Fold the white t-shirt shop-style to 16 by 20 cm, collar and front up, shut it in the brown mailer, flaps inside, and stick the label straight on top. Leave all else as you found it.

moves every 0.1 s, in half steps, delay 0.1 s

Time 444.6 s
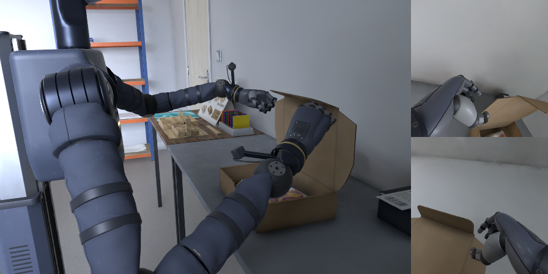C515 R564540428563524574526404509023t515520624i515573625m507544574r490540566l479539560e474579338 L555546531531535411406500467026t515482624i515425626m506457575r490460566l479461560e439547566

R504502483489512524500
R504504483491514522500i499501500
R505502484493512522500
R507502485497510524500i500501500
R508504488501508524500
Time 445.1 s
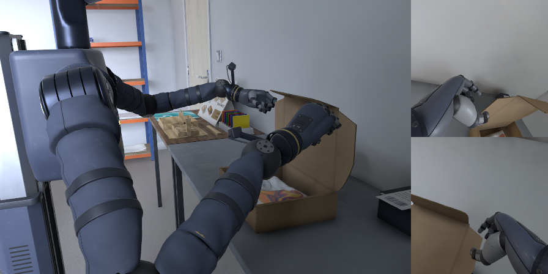C515 R565542423564544564548413512024t515520624i515574625m507544574r490540566l479539560e479567327 L555546531531535411406500467026t515482624i515425626m506457575r490460566l479461560e439547566

R509502489506506525500e519464481
R509500489509504527500e518466483
R509500489509504527500e514474490
R510502492510504525500e514478492 L501500498
R510502492510506525500 L501500498498498499500
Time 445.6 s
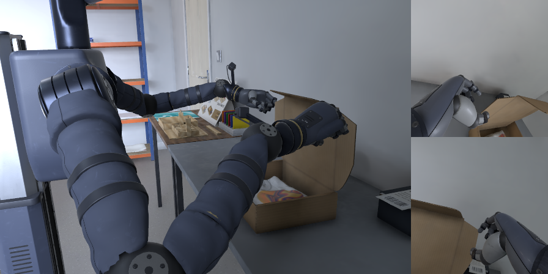C515 R567543420554554564569427504024t515520624i515574625m507544574r490540566l479539560e484559324 L555546531531535411406500467026t515482624i515425626m506457575r490460566l479461560e439547566

R509502489509506527500
R509500489509504527500 L500500500
R511502490510504525500
R510502492510506525500
R511502490510506525500
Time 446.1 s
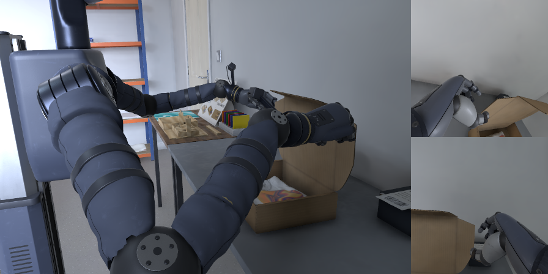C515 R570544418543560567585447494024t515520624i515574625m507544574r490540566l479539560e487554323 L555546531532534411406500466026t515482624i515425626m506457575r490460566l479461560e439547566

R509502489508504524500
R509502489509504527500 L501500498500498500500
R509502489509504527500
R511502490510504525500
R510502492510506525500 L502500501
